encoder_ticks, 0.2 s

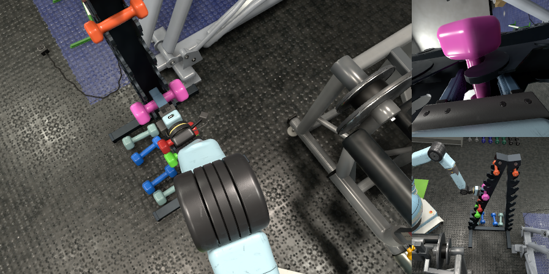R joints 58 52 2 106 -13 -62 -86, 663 -678 851, 71 -70 -10, -7 7 -99, 60. Camera 357 -294 1739, 14 -31 -94, -97 -22 -7
2707,2645,2069,3250,1896,1338,1064,60

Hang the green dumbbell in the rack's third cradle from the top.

2718,2628,2075,3296,1893,1311,1055,60
